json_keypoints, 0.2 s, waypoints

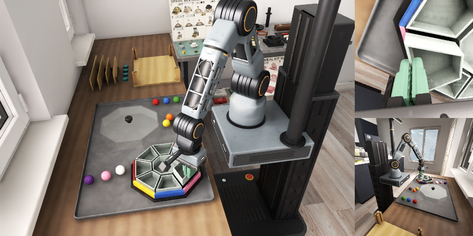R 334 254 73, 0 0 -100, 71 -71 0, 2. Base. Camera 419 869 753, -7 -80 -59, -99 12 -5
{"arm": {"points": [333.4, 253.6, 193.1, 325.8, 261.9, 73.1, 341.5, 246.2, 73.1]}, "base": [0.0, 0.0, 0.000]}

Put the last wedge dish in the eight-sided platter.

{"arm": {"points": [332.9, 253.1, 175.8, 326.1, 260.8, 55.8, 340.4, 246.4, 55.8]}, "base": [0.0, 0.0, 0.001]}
